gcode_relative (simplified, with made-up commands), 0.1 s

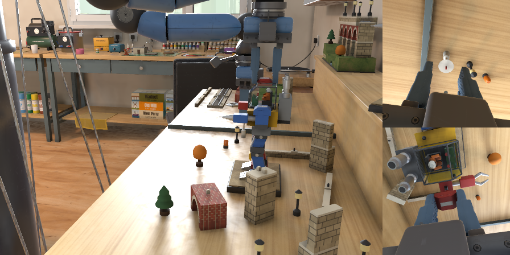R 531 53 1013, 0 0 -100, -100 0 0, 31. L 478 291 886, 0 0 -100, -1 -100 0, 40. Base. Camera 540 -748 1138, -20 94 -29, 98 20 0

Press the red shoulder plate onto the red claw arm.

T1 G91 G1 X-0.1 Y-0.2 Z-5.4 A0.0 B0.0 C0.0 S0.0
